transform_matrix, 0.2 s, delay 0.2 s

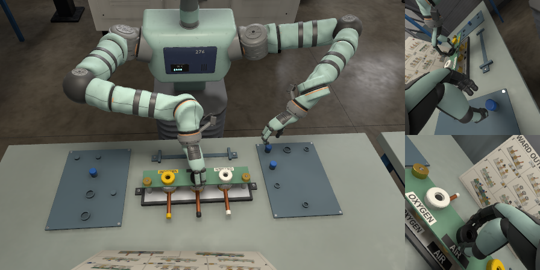R 544 3 77, 0 0 -100, 99 14 0, 32, tips 13 16 104, 20 61 105, 5 62 104. L 411 258 77, 0 0 -100, -43 90 0, 35, tips 13 -15 105, 20 -63 105, 5 -63 105. Base. Camera 988 -31 771, -65 7 -75, 7 100 2
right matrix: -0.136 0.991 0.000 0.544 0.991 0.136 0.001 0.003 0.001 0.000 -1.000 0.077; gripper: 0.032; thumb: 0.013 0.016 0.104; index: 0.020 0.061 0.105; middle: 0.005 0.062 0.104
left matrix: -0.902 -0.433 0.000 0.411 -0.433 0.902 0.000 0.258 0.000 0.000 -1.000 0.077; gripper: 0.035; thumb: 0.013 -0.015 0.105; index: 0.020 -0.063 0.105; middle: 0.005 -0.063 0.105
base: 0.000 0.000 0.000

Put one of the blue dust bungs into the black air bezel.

right matrix: -0.136 0.991 -0.001 0.545 0.991 0.136 0.000 0.002 0.000 -0.001 -1.000 0.076; gripper: 0.017; thumb: 0.015 0.045 0.094; index: 0.018 0.047 0.101; middle: 0.005 0.048 0.100
left matrix: -0.902 -0.433 -0.001 0.410 -0.433 0.902 0.000 0.257 0.001 0.000 -1.000 0.060
